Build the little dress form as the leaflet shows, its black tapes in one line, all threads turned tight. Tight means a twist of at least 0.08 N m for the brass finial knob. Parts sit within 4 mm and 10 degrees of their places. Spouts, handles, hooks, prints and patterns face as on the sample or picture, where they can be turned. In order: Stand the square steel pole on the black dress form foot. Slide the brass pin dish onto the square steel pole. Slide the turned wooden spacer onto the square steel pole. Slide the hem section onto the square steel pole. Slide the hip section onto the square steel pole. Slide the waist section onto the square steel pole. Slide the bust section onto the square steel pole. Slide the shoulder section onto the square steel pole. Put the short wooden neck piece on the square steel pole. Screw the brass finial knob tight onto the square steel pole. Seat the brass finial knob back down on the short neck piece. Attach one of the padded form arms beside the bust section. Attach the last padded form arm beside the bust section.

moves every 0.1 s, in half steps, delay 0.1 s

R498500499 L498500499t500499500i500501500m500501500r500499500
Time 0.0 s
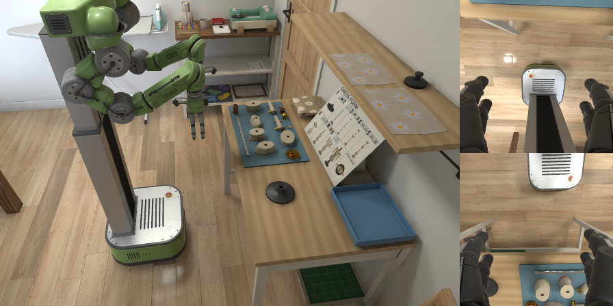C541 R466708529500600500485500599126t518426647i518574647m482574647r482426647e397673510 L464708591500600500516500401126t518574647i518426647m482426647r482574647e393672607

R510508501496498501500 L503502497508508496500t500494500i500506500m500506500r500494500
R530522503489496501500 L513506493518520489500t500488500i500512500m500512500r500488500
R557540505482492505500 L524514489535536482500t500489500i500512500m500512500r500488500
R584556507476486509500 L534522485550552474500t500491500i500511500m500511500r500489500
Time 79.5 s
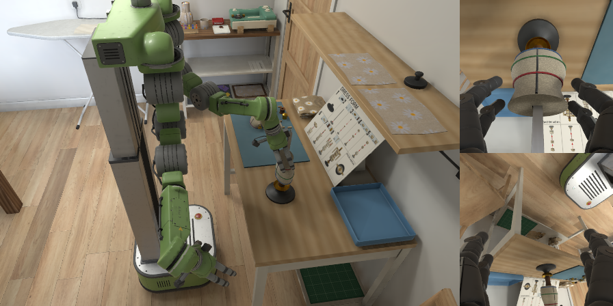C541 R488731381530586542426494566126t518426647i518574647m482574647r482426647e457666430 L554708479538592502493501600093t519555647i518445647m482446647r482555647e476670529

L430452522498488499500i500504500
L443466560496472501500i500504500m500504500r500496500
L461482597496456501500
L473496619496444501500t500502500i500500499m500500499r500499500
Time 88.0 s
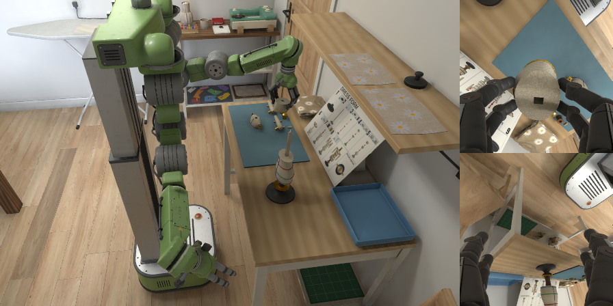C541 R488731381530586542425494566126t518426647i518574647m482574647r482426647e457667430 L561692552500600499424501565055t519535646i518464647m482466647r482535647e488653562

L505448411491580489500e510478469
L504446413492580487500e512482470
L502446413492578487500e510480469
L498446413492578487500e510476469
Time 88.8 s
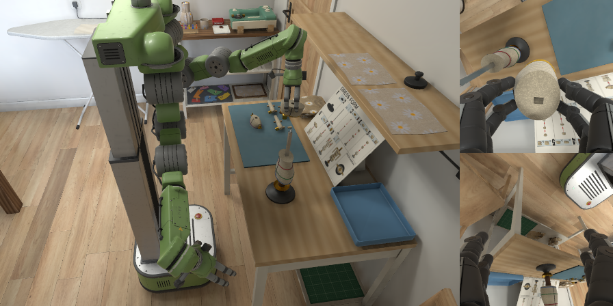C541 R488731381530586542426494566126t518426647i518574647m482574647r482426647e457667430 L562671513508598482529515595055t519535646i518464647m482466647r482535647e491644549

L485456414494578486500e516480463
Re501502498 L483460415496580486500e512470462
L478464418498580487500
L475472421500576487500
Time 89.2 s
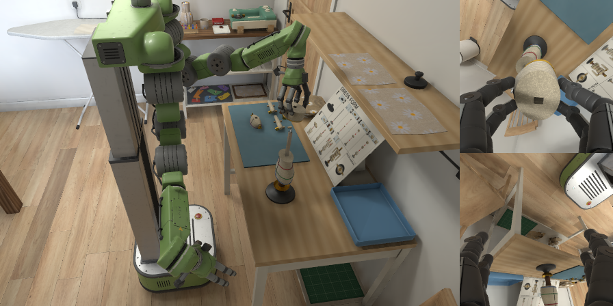C541 R488731381530586542426494566126t518426647i518574647m482574647r482426647e457667431 L559662494505597475578512562055t519535646i518464647m482466647r482535647e494638541

L475482427499570489500
L479500447500552492500
L485516468502532494500
L492516487501516496500
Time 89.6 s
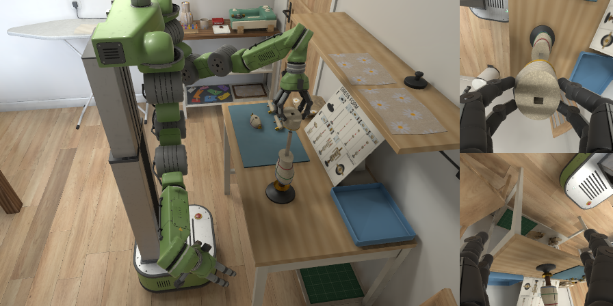C541 R488731381530586542426494566126t518426647i518574647m482574647r482426647e457667431 L555660481500597475597506522055t519535646i518464647m482466647r482535647e495634533

hold
hold
hold
hold
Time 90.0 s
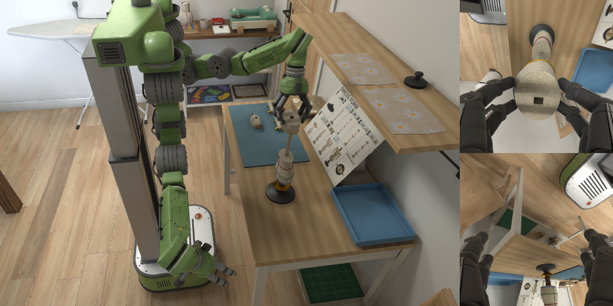C541 R488731381530586542426494566126t518426647i518574647m482574647r482426647e457667431 L555662480500597475598504518055t519535646i518464647m482466647r482535647e495636531

hold
L495498503
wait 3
L501502504499500502500
L505508506499502502500
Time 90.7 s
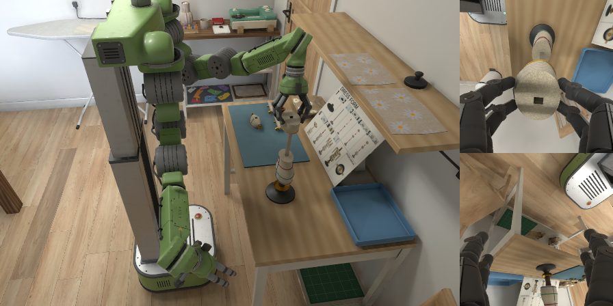C541 R488731381530586542426494566126t518426647i518574647m482574647r482426647e457667431 L554662480500597475598505518055t519535646i518464647m482466647r482535647e495636531

L503518503499502502500
L499526502
L497530503
L495532503
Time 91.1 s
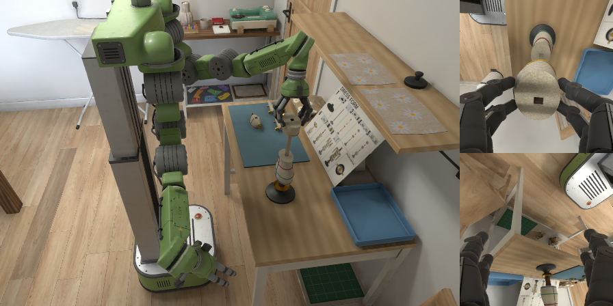C541 R488731381530586542426494566126t518426647i518574647m482574647r482426647e457667431 L556666480498597475598506517055t519535646i518464647m482466647r482535647e496638532

L497540503
L497552503
L497566503
L497574501
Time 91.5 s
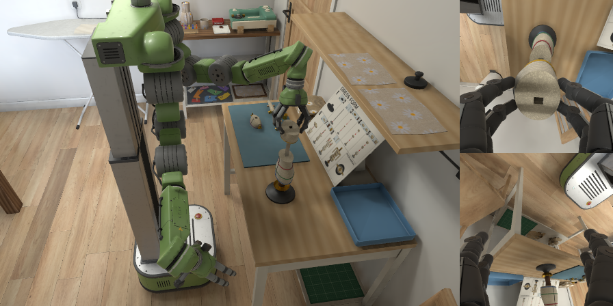C541 R488731381530586542426494566126t518426647i518574647m482574647r482426647e457667431 L555675480498597475598506517055t519535646i518464647m482466647r482535647e495645532

L497576501
L497568501
L497552501
L497536501
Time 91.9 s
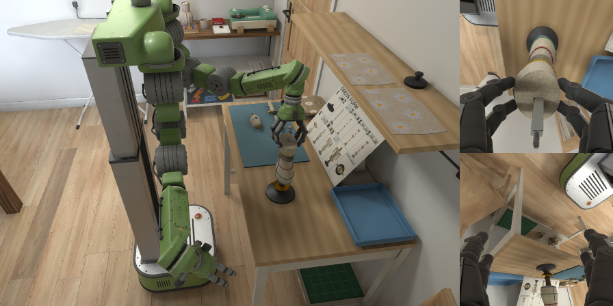C541 R488731381530586542426494566126t518426647i518574647m482574647r482426647e457667431 L556691480498597475598506517055t519535646i518464647m482466647r482535647e494656533

L497518503
L497504503
hold
hold
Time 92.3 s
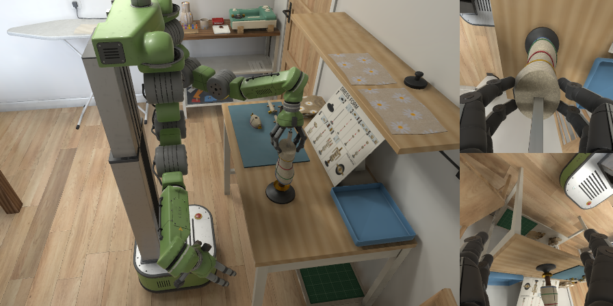C541 R488731381530586542426494566126t518426647i518574647m482574647r482426647e457667431 L556696480499597475598506517056t519536646i518463647m482465647r482535647e493659533

Lt500495499i500507499m500506499r500493499
Lt500499500i500501500m500501500r500499500
Lt500501500i500499500m500499500r500501500
Lt500502500i500499500m500498500r500502500
Lt500502500i500498500m500498500r500502500
Lt500503500i500497500m500497500r500503500
Lt500508500i500492500m500491500r500508500
Lt500510500i500491500m500489500r500510500
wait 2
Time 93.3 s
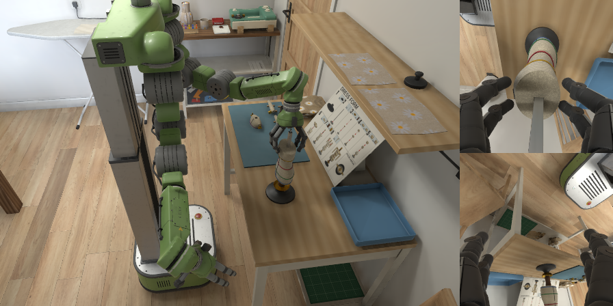C541 R488731381530586542426494566126t518426647i518574647m482574647r482426647e457667431 L556696480499597475598506517072t519544647i518456647m482457647r482543647e493659533

hold
hold
L494490511
L492472527
L489454547t500498500i500501500m500501500r500499500
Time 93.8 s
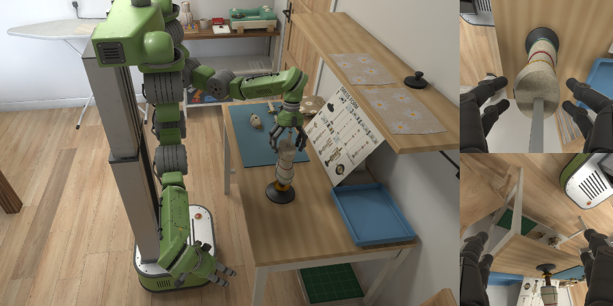C541 R488731381530586542426494566126t518426647i518574647m482574647r482426647e457667431 L555695480498597475598506517079t519548646i518453647m482453647r482547647e493659534

L487442561t500490499i500513499m500513499r500487499
L487456574t500497500i500502500m500502500r500498500
L489488587502498501500t500492500i500511500m500510500r500490500
L492522600t500502500i500497500m500497500r500504500
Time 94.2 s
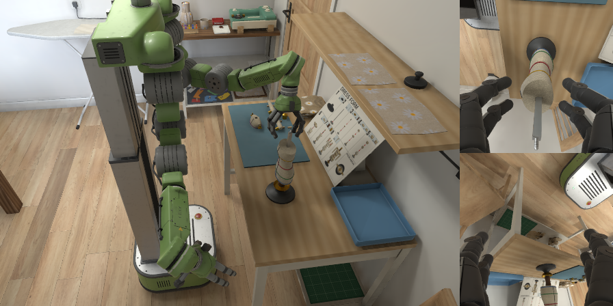C541 R488731381530586542425494566126t518426647i518574647m482574647r482426647e457667431 L554685492499597474598505517066t519542646i518460646m482459646r482540646e491656540

L493548609504498499500t500502500i500497500r500503500
L491560615504498499500
L489562616506498500500
L487560615508498500500
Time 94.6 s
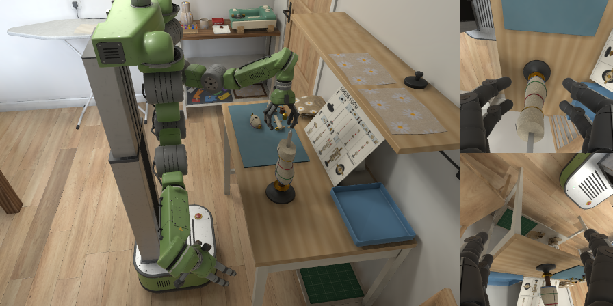C541 R488731381530586542426494566126t518426647i518574647m482574647r482426647e457667430 L552694514500597476598504519070t519544646i518457647m482457646r482543647e485663551

L486558613508498500500
L486558613508498502500
L483556614508498502500
L480556615506496500500
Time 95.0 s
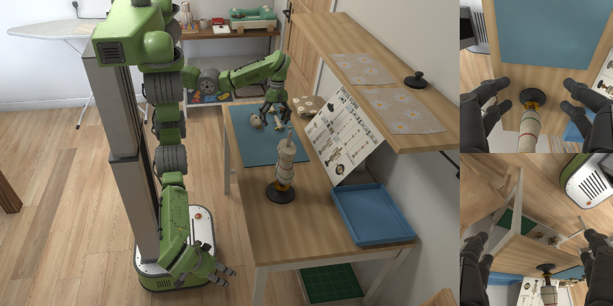C541 R488731381530586542426494566126t518426647i518574647m482574647r482426647e457667430 L550706538500598481598504521071t519544646i518456647m482457646r482544647e479672561

L479556615506496500500
L479554615508496500500
L479552615508498500500
L476554616508496500500
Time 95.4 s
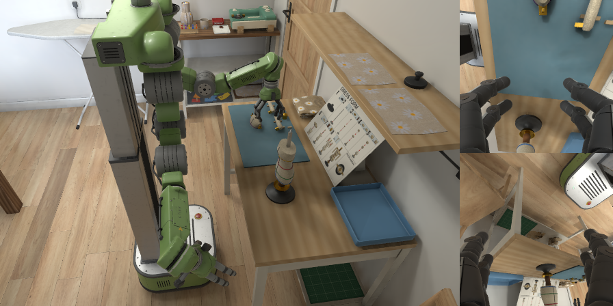C541 R488731381530586542426494566126t518426647i518574647m482574647r482426647e457667430 L546718562500599485597503523071t519544646i518456647m482457646r482544647e473680568

L474552616507496498500
L473550613507496498500
L472548611507496498500
L476542597507496498500
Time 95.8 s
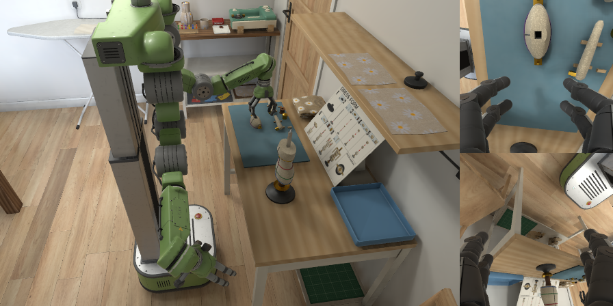C541 R488731381530586542426494566126t518426647i518574647m482574647r482426647e457667430 L542729586501599489597502526071t519544646i518456647m482457646r482544647e469687575

L480532576507496498500
L488520546
L493508521
hold
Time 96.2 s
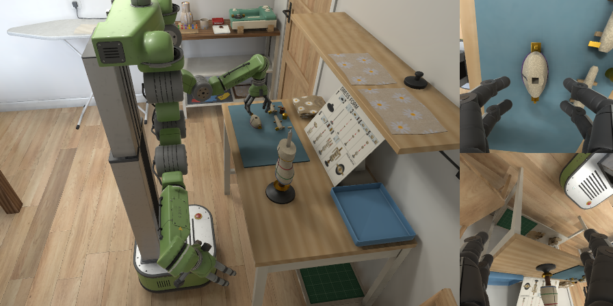C541 R488731381530586542426494566126t518426647i518574647m482574647r482426647e457667430 L538737602502600493596500528071t519544646i518456647m482457646r482544647e467691579

hold
hold
hold
hold
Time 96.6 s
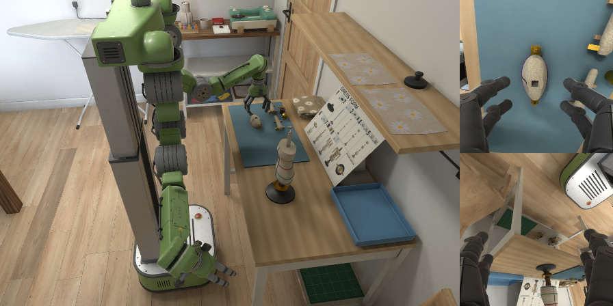C541 R488731381530586542426494566126t518426647i518574647m482574647r482426647e457667430 L538737603502600493596500528071t519544646i518456647m482457646r482544647e467692579

L500500500
hold
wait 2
L494522500
L492546498
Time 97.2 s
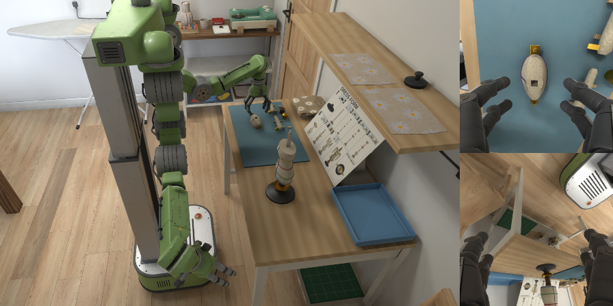C541 R488731381530586542426494566126t518426647i518574647m482574647r482426647e457667430 L538737603502600493596500528071t519544646i518456647m482457646r482544647e467691579

L493564496
L497566497
L499556497
L499540497
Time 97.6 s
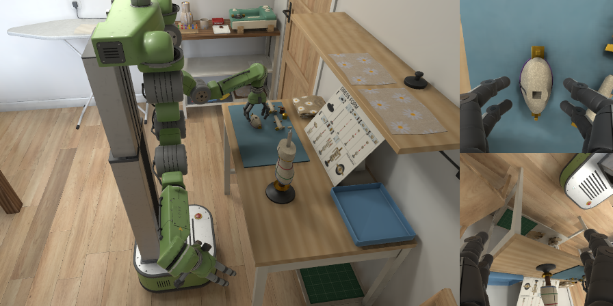C541 R488731381530586542426494566126t518426647i518574647m482574647r482426647e457667430 L537749602502600493596500528071t519544646i518456647m482457646r482544647e465695578

L498522499
hold
hold
Lt500497500i500503500m500503500r500497500
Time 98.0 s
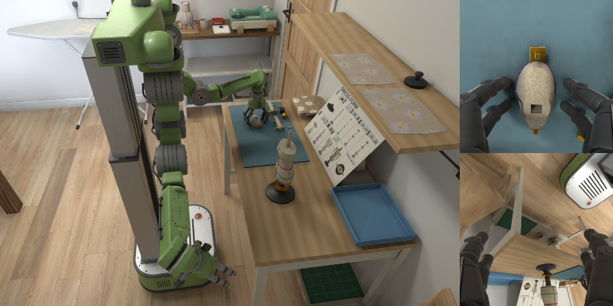C541 R488731381530586542426494566126t518426647i518574647m482574647r482426647e457667430 L537754601502600493596500528071t519544646i518456647m482457646r482544647e464697578

Lt500491500i500508500m500509500r500492500
Lt500488500i500512500m500512500r500488500
Lt500488500i500512500m500512500r500488500
Lt500488500i500512500m500512500r500488500
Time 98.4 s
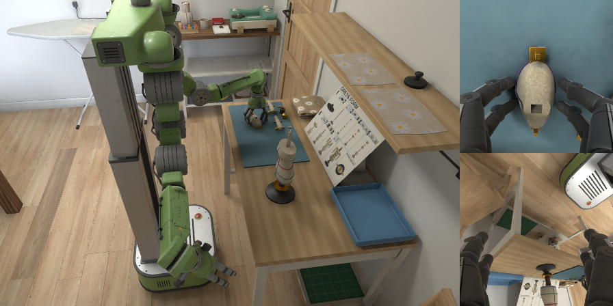C541 R488731381530586542426494566126t518426647i518574647m482574647r482426647e457667430 L537754601502600493596500528054t519534646i518464647m482465646r482536647e464697578

Lt500488500i500512500m500512500r500488500
Lt500499500i500502500m500501500r500499500
Lt500496498i500507498m500507498r500494498
Lt500493497i500513496m500512496r500489496
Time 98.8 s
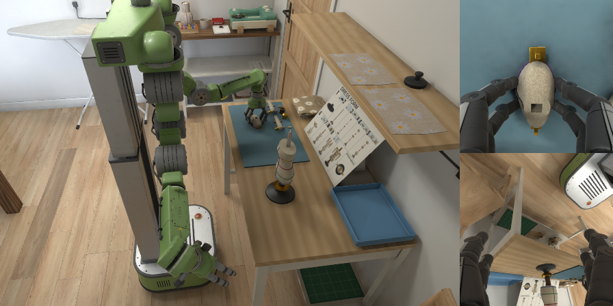C541 R488731381530586542426494566126t518426647i518574647m482574647r482426647e457667430 L537754601502600493596500528046t519531647i518468648m482469647r482531648e464697578

Lt500490497i500515496m500514496r500486496
L497498501
L497488501
L497478501
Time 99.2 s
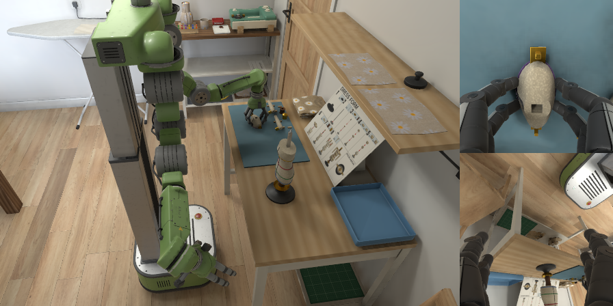C541 R488731381530586542426494566126t518426647i518574647m482574647r482426647e457667430 L537754601502600493596500528044t519530646i518469647m482471646r482530646e464697578

L497464501i500513497
L497454501
L499448502
L500450500
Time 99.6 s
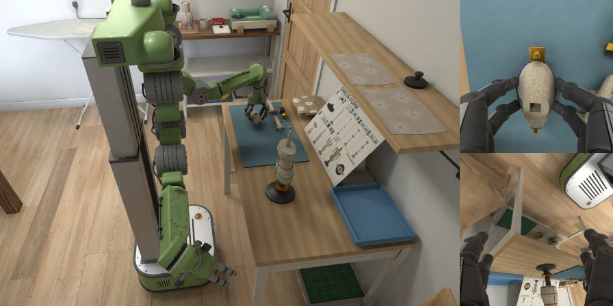C541 R488731381530586542426494566126t518426647i518574647m482574647r482426647e457667430 L537746601502600493596500528044t519530646i518470646m482471646r482530646e464695578

L497468501
L497488501
hold
hold
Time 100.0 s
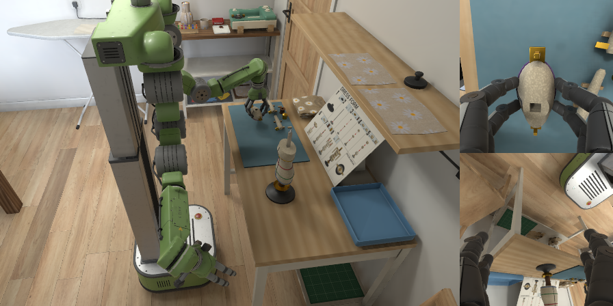C541 R488731381530586542426494566126t518426647i518574647m482574647r482426647e457667430 L537741601502600493596500528044t519530646i518470646m482471646r482530646e465693578

B502503500
B509514501
B518528501
B525539501
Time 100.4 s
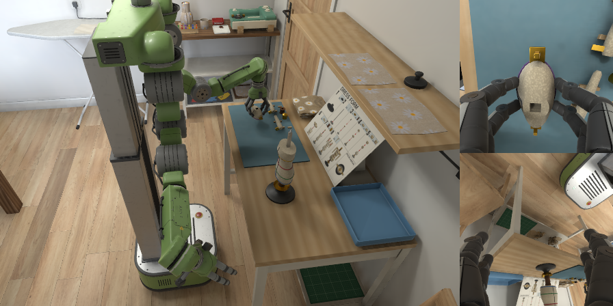C541 R489731383530585543425494566126t518426647i518574647m482574647r482426647e458667433 L538740604502600494596499528044t519530646i518470646m482471646r482530646e466693580

B528544502
B527543502
B522535502
B513521501
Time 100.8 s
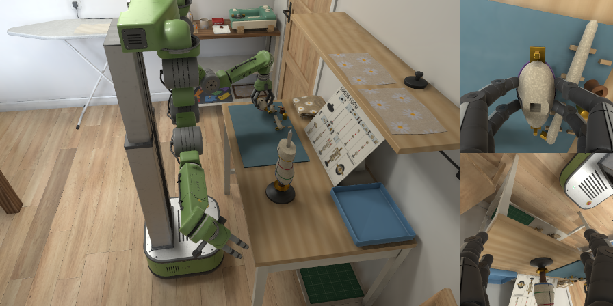C541 R500730406530586541425494566126t518426647i518574647m482574647r482426647e467667452 L548742627502600492596500529044t519530646i518470646m482471646r482530646e474693599

hold
hold
hold
hold
